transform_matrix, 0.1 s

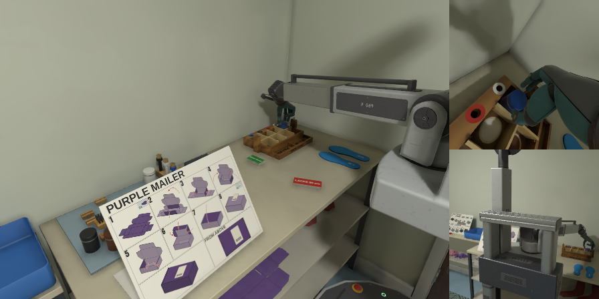R 800 -332 82, -2 0 -100, 12 -99 0, 54, tips 15 12 122, 24 81 123, 6 82 122, -8 31 76, -18 32 68. Base. Camera -63 892 675, 66 -60 -46, -68 -73 -2
matrix: 0.993 0.120 -0.017 0.800 0.120 -0.993 0.002 -0.332 -0.017 -0.004 -1.000 0.082; gripper: 0.054; thumb: 0.015 0.012 0.122; index: 0.024 0.081 0.123; middle: 0.006 0.082 0.122; ring: -0.008 0.031 0.076; little: -0.018 0.032 0.068
base: 0.000 0.000 0.000

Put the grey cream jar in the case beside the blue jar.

matrix: 0.990 0.138 -0.018 0.799 0.138 -0.990 0.002 -0.324 -0.018 -0.004 -1.000 0.114; middle: 0.006 0.081 0.122; ring: -0.008 0.031 0.078; little: -0.018 0.032 0.070
